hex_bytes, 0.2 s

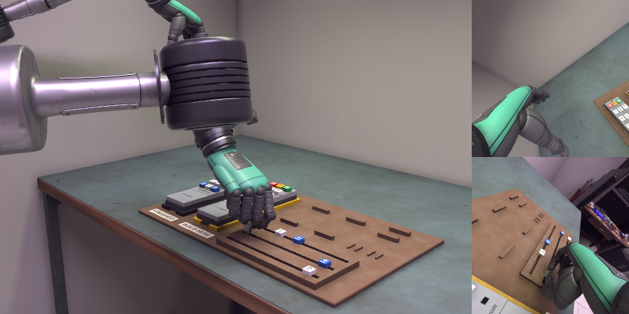R 20 349 826, -1 100 1, 69 1 -73, 3, tips 18 33 107, 19 57 109, 6 44 67, -9 40 59, -21 40 53. L -108 99 1190, 0 100 0, -71 0 -70, 96, tips 15 12 123, 21 -106 124, 4 -106 125, -13 -107 122, -28 -104 102. Base. Camera 378, 0 26 96, 100 1 0

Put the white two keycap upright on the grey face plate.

8367CF74C8017FF693FFF8008008008008008008008077F2800800800800800800800800800800800800000800800800800800800800800800800800800800800800800800800
